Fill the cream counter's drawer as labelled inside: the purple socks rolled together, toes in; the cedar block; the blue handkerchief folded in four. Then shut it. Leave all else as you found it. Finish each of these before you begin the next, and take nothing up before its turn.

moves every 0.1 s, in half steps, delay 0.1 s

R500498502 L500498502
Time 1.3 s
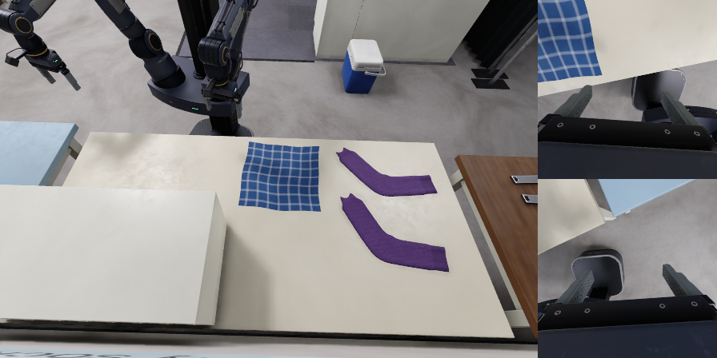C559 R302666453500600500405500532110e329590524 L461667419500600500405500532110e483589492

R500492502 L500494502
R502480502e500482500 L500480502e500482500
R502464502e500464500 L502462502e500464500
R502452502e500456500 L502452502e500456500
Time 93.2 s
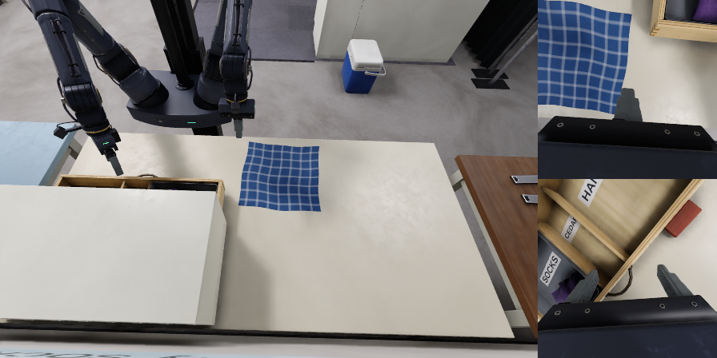C559 R372675364500594467429524567093e348576444 L477668392499597474400500502000e481575477

R397508544501428526500
R399510544501428526500
R419526528502444520500
R438548511502460514500
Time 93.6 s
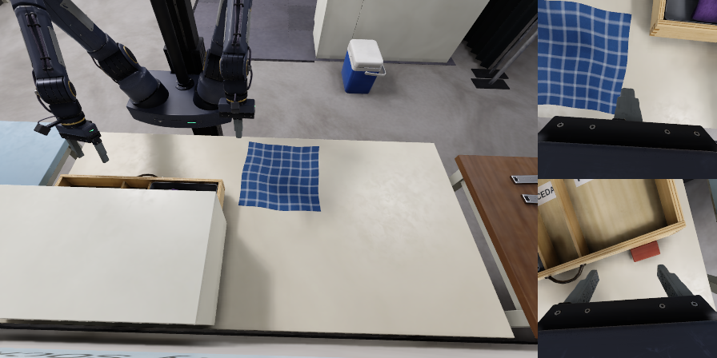C559 R350677373501595468402507519093e332575453 L476668392499597474400500502000e481575477

R470564493502478508500
R490570484500492504500
R500564482
R502550486
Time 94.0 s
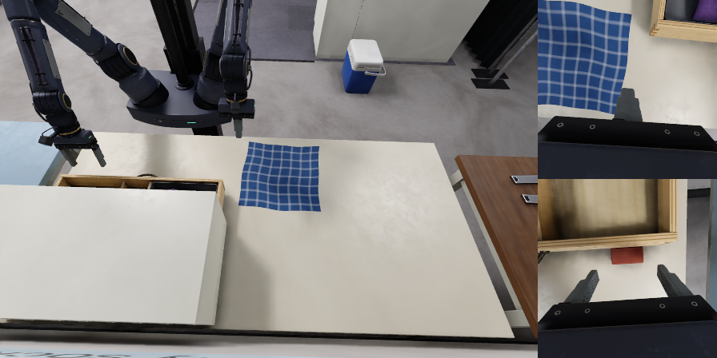C559 R342690373500595469400500500093e331578445 L476668392499597474400500502000e481575477

R500528492
hold
hold
hold
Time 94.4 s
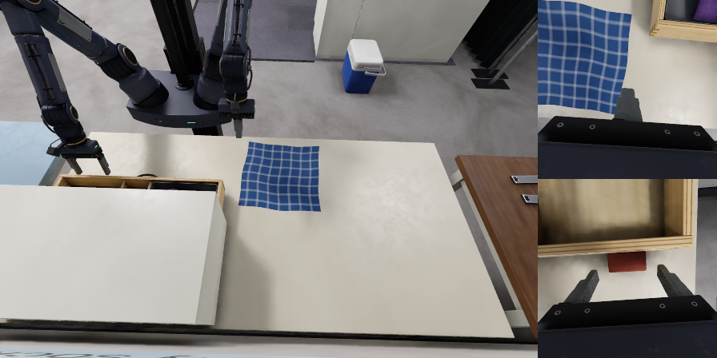C559 R342697370500595469400500500093e332581438 L476668392499597474400500502000e481575477

R500516496
R500534490500502500500
R498540488500504500500
R498536490
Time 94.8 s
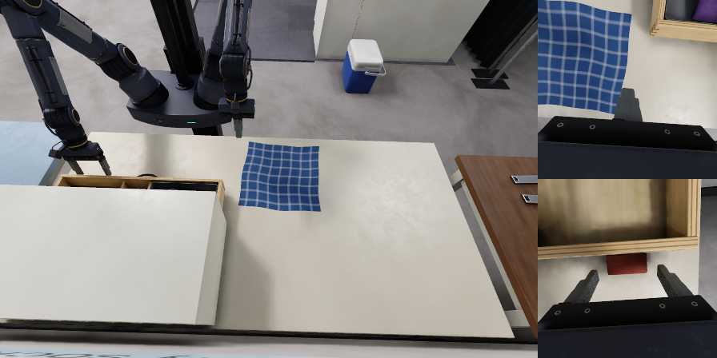C559 R342701369500595469400500501093e333583435 L476668392499597474400500502000e481575477

R500522494
hold
hold
hold
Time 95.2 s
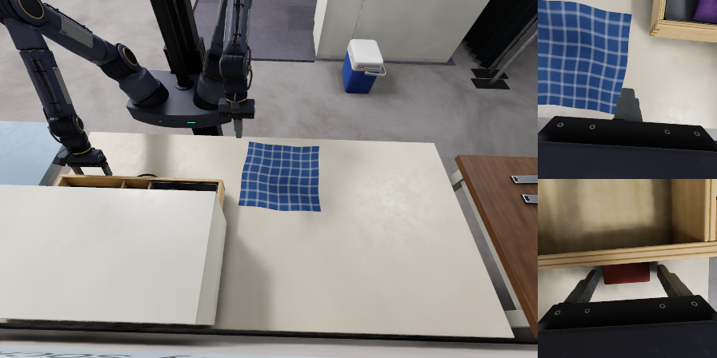C559 R342706367500595469400500502093e335585430 L476668392499597474400500502000e481575477

R500498502500500500460
R500498502500500500460
R500498502500500500460
hold
R500500502500500500460
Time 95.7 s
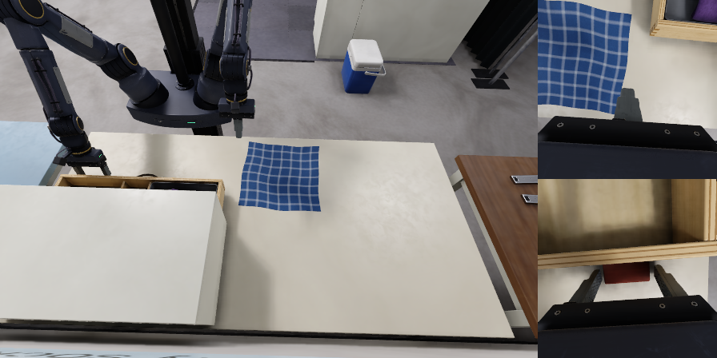C559 R342706368500595469400500502076e335585430 L476668392499597474400500502000e481575477

R500500502500500500460
R500500502500500500490
R500500502500500500490
R500500502500500500490
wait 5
R498492514 L486506478
R501482526 L469512453
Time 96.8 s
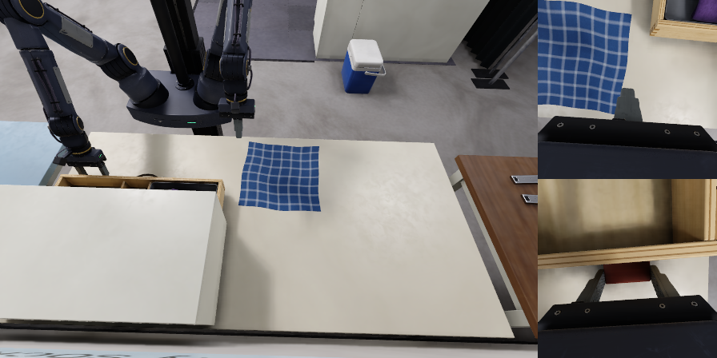C559 R342706368500595469400500502069e335585430 L476668392500597474400500502000e481575477

R500462522 L453516429
R500442514 L444520415
R500432508 L440522407
R500430504 L438522405
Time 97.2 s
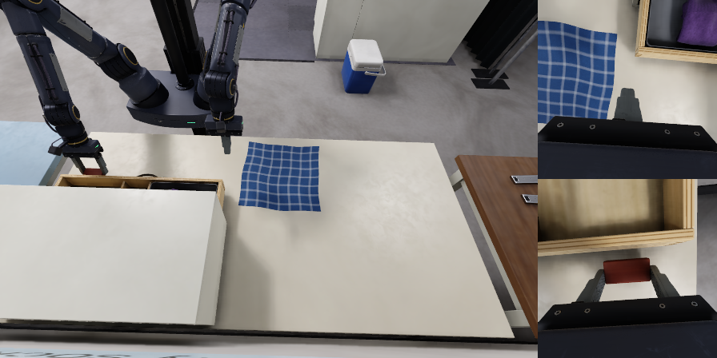C559 R342696372500595469400500502069e334581438 L466672375500597475400500502000e481576459

R500432504 L440522405
R506434504500496500500 L442524409
R526448499500476500500 L455532429
R548464497500454500500 L471540453
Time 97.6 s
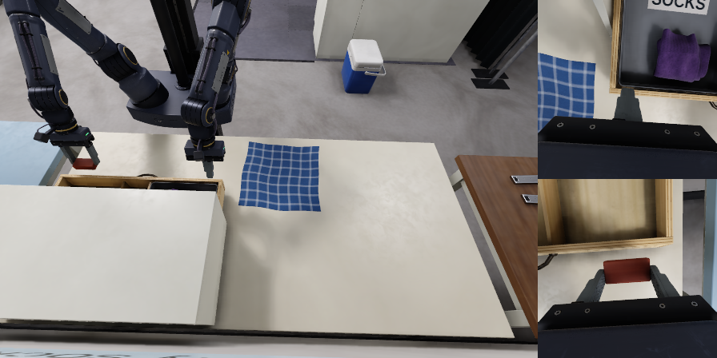C559 R343682372501595469400500498069e330577450 L453678355500597475400500502000e476582437

R566480495500436500500 L487546474
R580492492500424500500 L496546494
R582498492500422500500 L500536524
R574498495500428498500 L503520552
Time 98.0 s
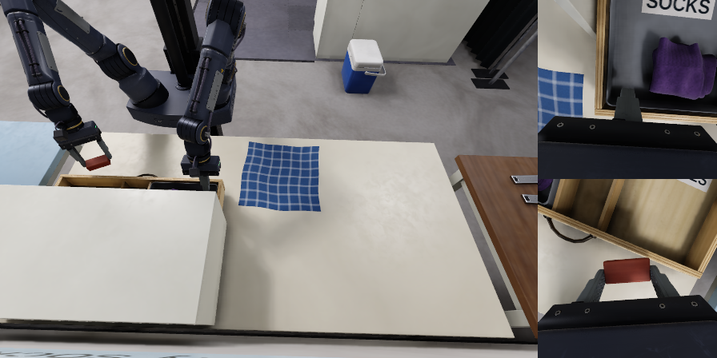C559 R358678370515595473413500451069e328578449 L450688350500597475400500502000e472587426

R566496497500436498500 L503508570
R558496499498442498500 L504506584
R556496499498446500500 L504506590
R554498497500446500500 L504506588
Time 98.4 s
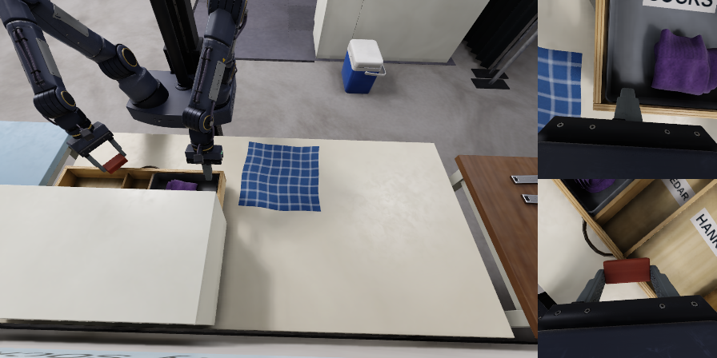C559 R372678369527595483446500416069e327581441 L450689364499596473400500502000e473582434

R554498497500446500500 L504506588
R552500499500448500500 L506504588
R546508501500454500500 L506496578
R536522499500462498500 L505484560
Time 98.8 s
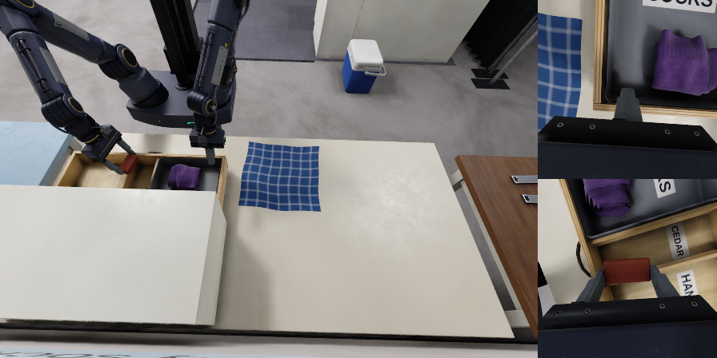C559 R383678368531595495482501402069e328586432 L451689380499596473400500502000e475578445

R520544500498478498500 L503460526
R508562502498492500500 L502442496
R500562502 L510440482
R500554500 L520450480
